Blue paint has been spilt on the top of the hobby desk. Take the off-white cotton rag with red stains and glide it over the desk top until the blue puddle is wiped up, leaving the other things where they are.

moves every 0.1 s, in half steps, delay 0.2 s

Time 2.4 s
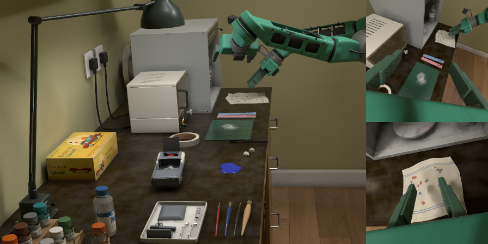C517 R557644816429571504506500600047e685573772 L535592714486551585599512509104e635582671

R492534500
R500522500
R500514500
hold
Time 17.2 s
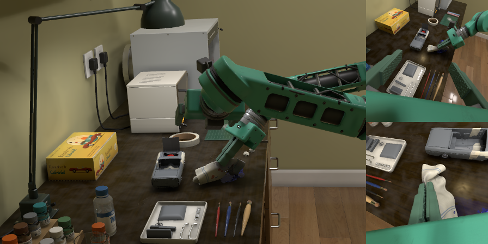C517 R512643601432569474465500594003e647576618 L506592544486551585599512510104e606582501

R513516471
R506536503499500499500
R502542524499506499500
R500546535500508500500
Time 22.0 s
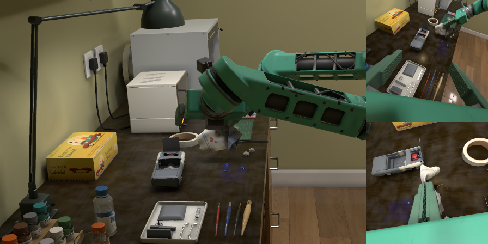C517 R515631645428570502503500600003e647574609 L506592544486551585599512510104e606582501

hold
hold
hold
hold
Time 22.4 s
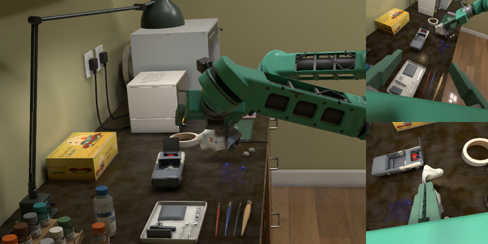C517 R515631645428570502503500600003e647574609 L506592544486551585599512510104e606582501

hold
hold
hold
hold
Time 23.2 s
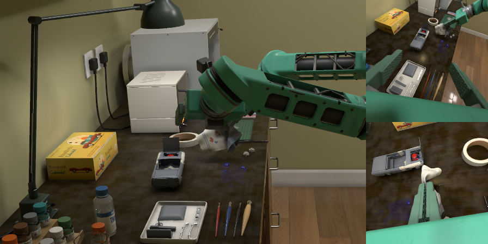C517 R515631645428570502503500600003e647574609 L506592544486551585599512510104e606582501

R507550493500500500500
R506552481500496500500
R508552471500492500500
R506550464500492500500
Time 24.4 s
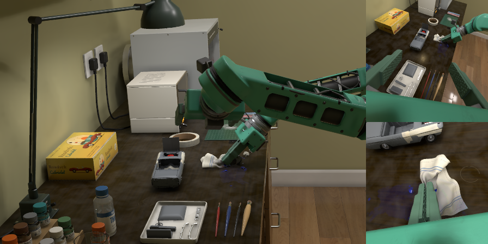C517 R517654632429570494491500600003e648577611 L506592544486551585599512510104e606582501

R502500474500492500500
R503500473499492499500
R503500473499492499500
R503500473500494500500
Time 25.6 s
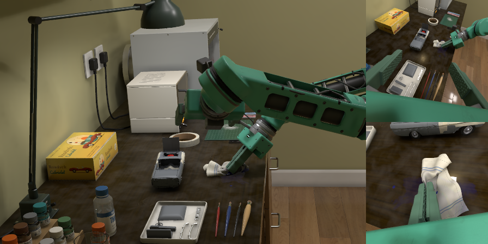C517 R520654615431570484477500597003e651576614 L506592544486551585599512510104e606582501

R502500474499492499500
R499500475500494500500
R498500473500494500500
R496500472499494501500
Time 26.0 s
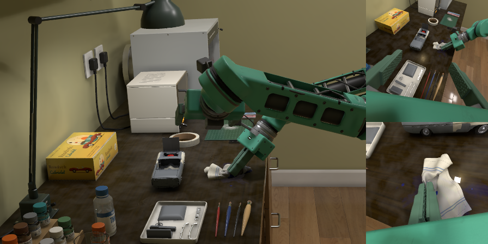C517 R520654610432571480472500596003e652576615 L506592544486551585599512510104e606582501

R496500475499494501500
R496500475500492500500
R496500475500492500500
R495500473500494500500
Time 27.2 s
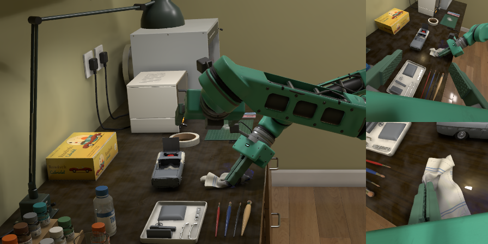C517 R518654594435570471459500591003e648577619 L506592544486551585599512510104e606582501

R496500475500494500500
R496500475500492500500
R496500475500492500500
R496500475500494500500
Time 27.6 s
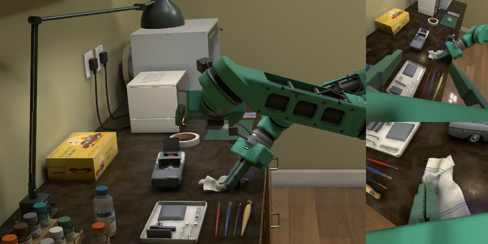C517 R517654589436569468455500589003e646578620 L506592544486551585599512510104e606582501

R496500477500496500500
R498500484497496500500
R498500493
hold
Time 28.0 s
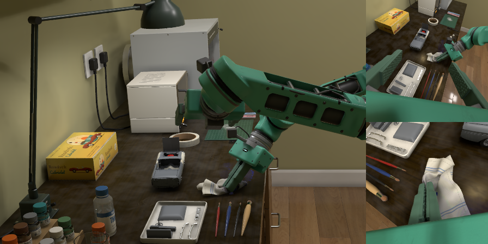C517 R516654584437569465451500587003e644578620 L506592544486551585599512510104e606582501

hold
hold
hold
hold
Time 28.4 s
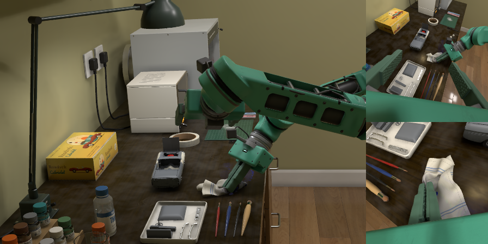C517 R516654583437569464451501587003e643578620 L506592544486551585599512510104e606582501

hold
hold
hold
hold
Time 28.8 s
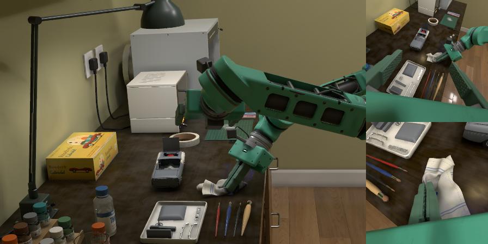C517 R516654583437569464451501587003e643578620 L506592544486551585599512510104e606582501

hold
hold
R500488500e504502501
R500474500e507500501
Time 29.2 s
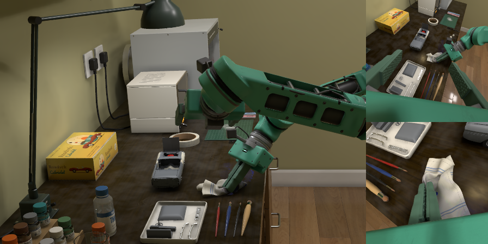C517 R516654583437569464451501587003e643578620 L506592544486551585599512510104e606582501

R501452499e513494504
R501434496
R502426486500496500500
R505430477500492500500
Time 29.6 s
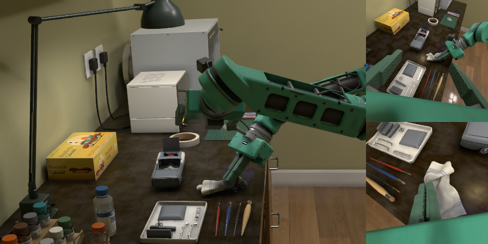C517 R516647583437569464451501587003e645578620 L506592544486551585599512510104e606582501

R506448473500492500500
R505468477500494500500
R502486486
hold
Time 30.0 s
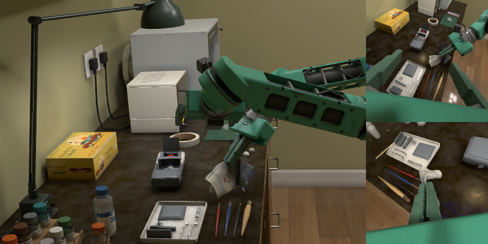C517 R517634579439569462447500585003e647575622 L506592544486551585599512510104e606582501

hold
hold
hold
hold
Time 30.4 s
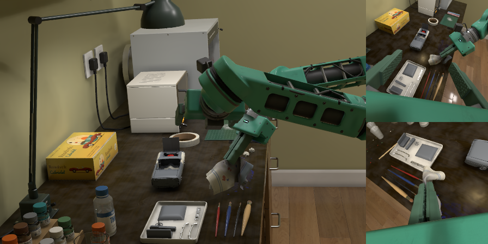C517 R517633578439569461446500584003e647575622 L506592544486551585599512510104e606582501

hold
hold
hold
hold
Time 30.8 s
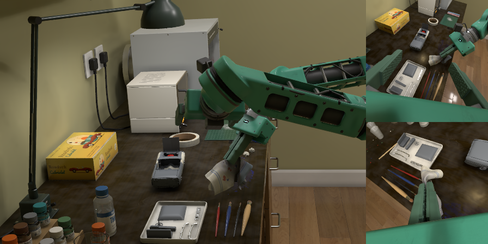C517 R517633578439569461446500584003e647575622 L506592544486551585599512510104e606582501

hold
hold
hold
hold
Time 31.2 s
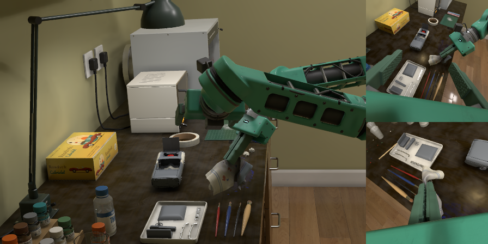C517 R517633578439569461446500584003e647575622 L506592544486551585599512510104e606582501

hold
R501502501
R507510501
R513522504501500499500
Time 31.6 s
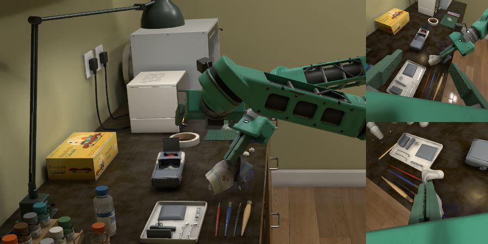C517 R517633578439569461446500584003e647575622 L506592544486551585599512510104e606582501

R519536512501502499500
R520546522501504499500
R519550529501504499500
R515546531500506500500
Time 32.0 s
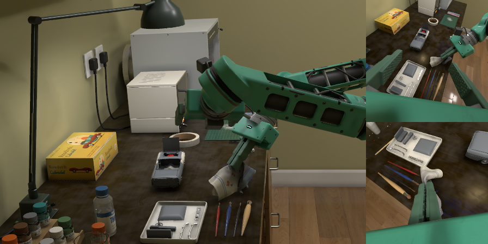C517 R520639579439570462447500585003e649575622 L506592544486551585599512510104e606582501

R512544531500508500500
R515544531501508499500
R512538528501506499500
R509528525500506500500
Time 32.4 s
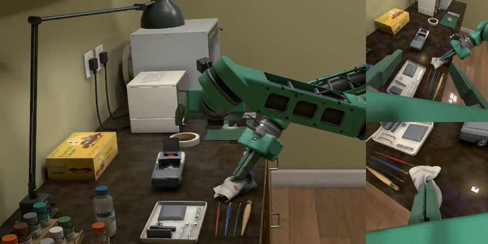C517 R523649586438570465451500587003e651576621 L506592544486551585599512510104e606582501

R508520524500506500500
R511512524500506500500
R511506524500506500500
R511504524501506499500
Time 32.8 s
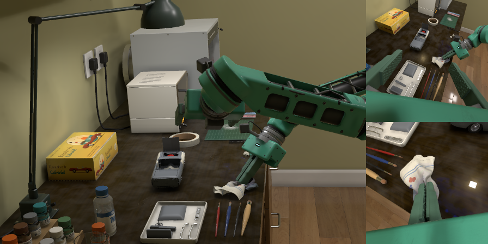C517 R525654591437570468455500589003e653576620 L506592544486551585599512510104e606582501

R509504525501506499500
R509502525500506500500
R508502527500506500500
R506502525500506500500
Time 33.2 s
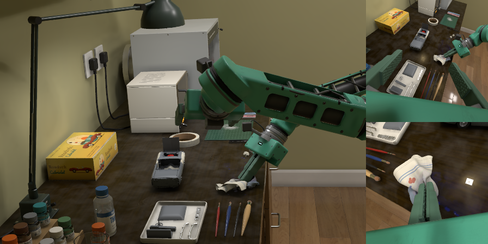C517 R527654596435570470459500591003e655575619 L506592544486551585599512510104e606582501

R504502525500508500500
R504502525501508499500
R505502527501508499500
R505502527500508500500
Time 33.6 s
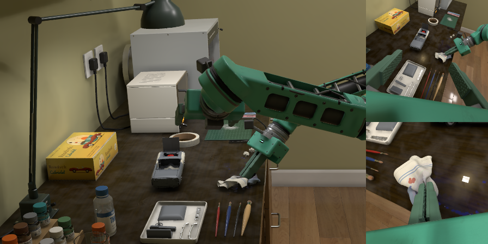C517 R528654601434570473463501593003e657574617 L506592544486551585599512510104e606582501

R505502527500508500500
R504502525501508499500
R504502525501508499500
R504502528501508501500
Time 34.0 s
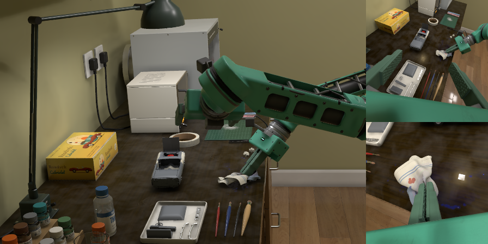C517 R529654606433570477468501595003e659574615 L506592544486551585599512510104e606582501

R504502528501508501500
R505502527500508500500
R504502525501506499500
R505502527501506499500
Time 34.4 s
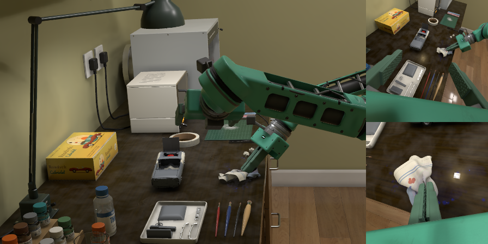C517 R530654612431570481474500596003e660573614 L506592544486551585599512510104e606582501

R502500527500508500500
R502502527500508500500
R499502527500508500500
R495502526501508499500
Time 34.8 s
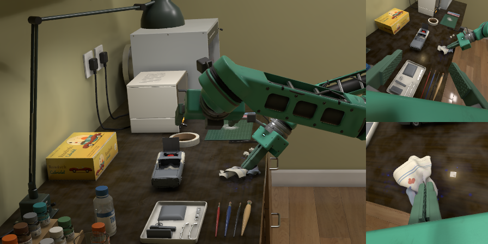C517 R530654617431570484479501598003e660573611 L506592544486551585599512510104e606582501

R492502526501508499500
R491500524500508500500
R491500524500508500500
R489502523500506500500
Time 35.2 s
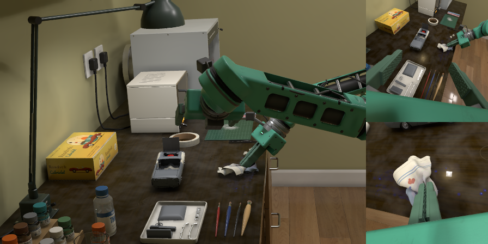C517 R529654622430570488484500599003e659573610 L506592544486551585599512510104e606582501

R485502522500506500500
R482500519
R479500516501504499500
R478502515
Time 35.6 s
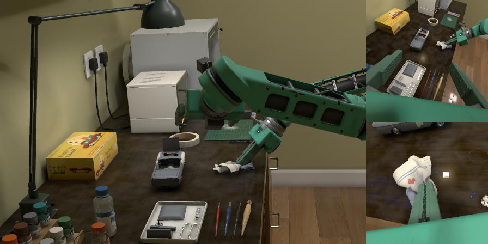C517 R527654627429570491488501599003e657574609 L506592544486551585599512510104e606582501

R479502513501504501500
R479500513
R481502512500504500500
R479500513
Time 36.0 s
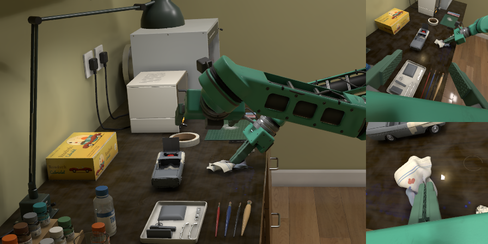C517 R523654630429570493490500600003e653576610 L506592544485551585599512510104e606582501

R485500510500502500500
R487502507
hold
hold
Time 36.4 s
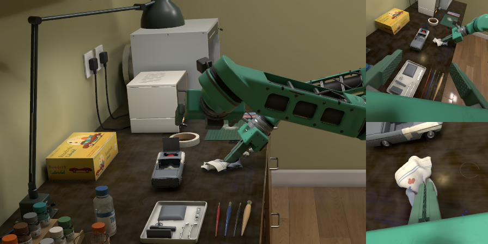C517 R519654632429570494492500600003e649577610 L506592544485551585599512510104e606582501

hold
hold
hold
hold
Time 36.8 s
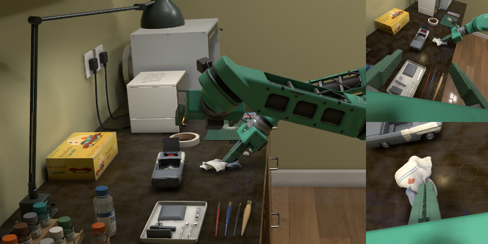C517 R519654632429570494492500600003e649577611 L506592544486551585599512510104e606582501

hold
hold
R500498500500500500540
R500496500500500500540
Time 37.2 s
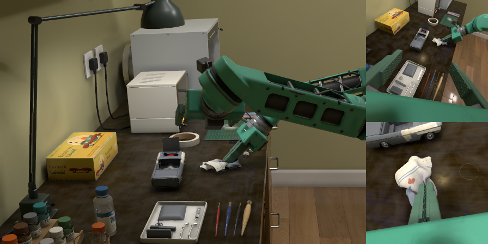C517 R519654632429570494492500600003e649577611 L506592544486551585599512510104e606582501

R500494500500500500540
R500494500500500500540
R500494500500500500540
R500494500500500500533
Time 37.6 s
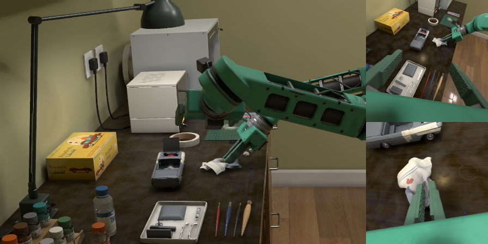C517 R519653632429570494492500600015e649577611 L506592544486551585599512510104e606582501

R500494500
R500492500500500500517
R503490500
R508484500500500500504
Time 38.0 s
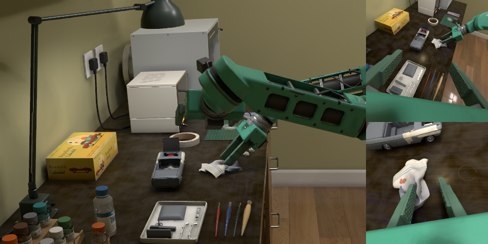C517 R519652632429570494492500600051e649577610 L506592544486551585599512510104e606582501

R516470501
R523454502500500500507
R530442503e536482485
R538434503500500500511e546486477 Le500500500
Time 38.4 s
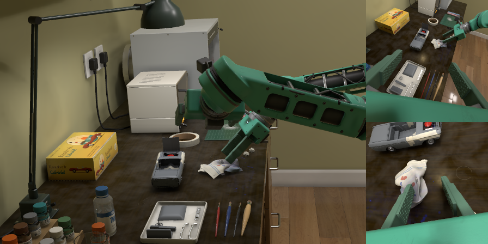C517 R521647633429570494492500600060e652575609 L506592544486551585599512510104e606582501

R545428504
R551424504500500500511
R550428506
R545432504500500500505
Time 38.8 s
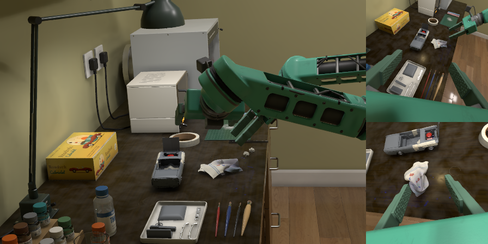C517 R530633633429570494492500600075e660571605 L506592544486551585599512510104e606582501

R533450503
R520468502
R510486501
hold
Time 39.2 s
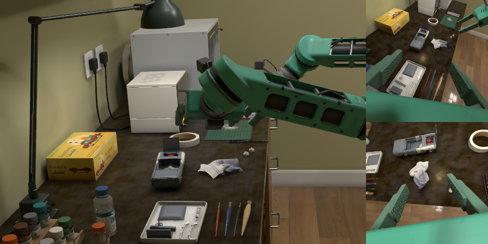C517 R538621634429570495492500600083e668566598 L506592544486551585599512510104e606582501

hold
hold
hold
hold
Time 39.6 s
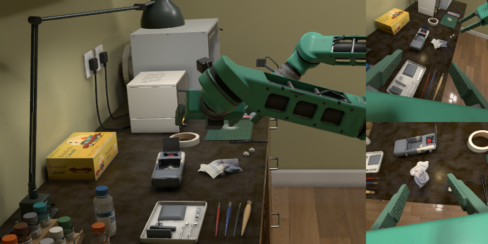C517 R539620634429570494492500600083e669566597 L506592544486551585599512510104e606582501

hold
hold
hold
hold
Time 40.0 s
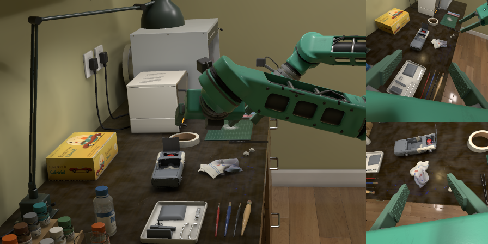C517 R539620634429570494492500600083e669566597 L506592544486551585599512510104e606582501

hold
hold
hold
hold
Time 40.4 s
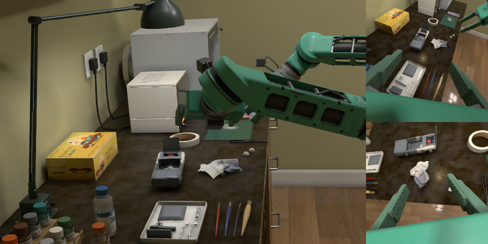C517 R539620634429570494492500600083e669566597 L506592544486551585599512510104e606582501

hold
hold
hold
hold
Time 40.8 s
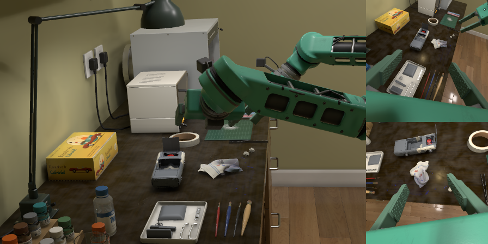C517 R539620634429570494492500600083e669566597 L506592544486551585599512510104e606582501

done
